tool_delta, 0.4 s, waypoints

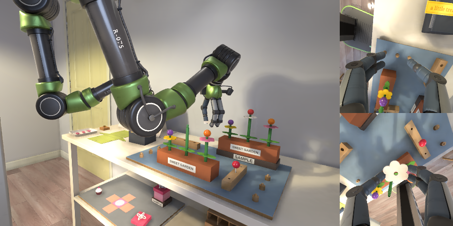R 159 145 718, 0 100 0, 31 0 -95, 46, tips 0 -32 145, 12 32 147, -12 31 147. L -117 189 882, -7 100 4, 51 0 86, 47, tips 0 33 145, 12 -31 147, -12 -32 147. Camera 1114, 0 16 99, 100 -3 0

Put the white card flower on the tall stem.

R424470491500500498486t500505499i500497500m500496499 L500500500500500500501t500500500i500500500m500500500
